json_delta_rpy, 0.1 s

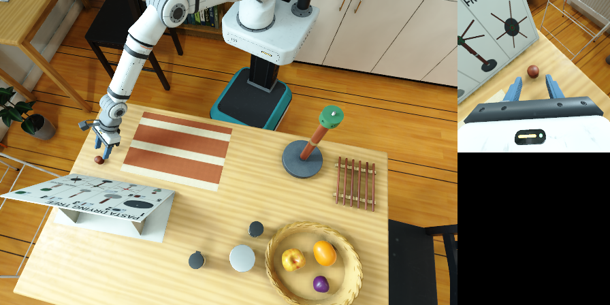R 848 -256 802, 61 -20 -77, -31 -95 0, 50. Base. Camera 924 382 1719, -32 -20 -93, -50 87 -2

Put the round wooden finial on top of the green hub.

{"arm": {"position": {"x": 6.1, "y": -1.4, "z": -7.3}}}
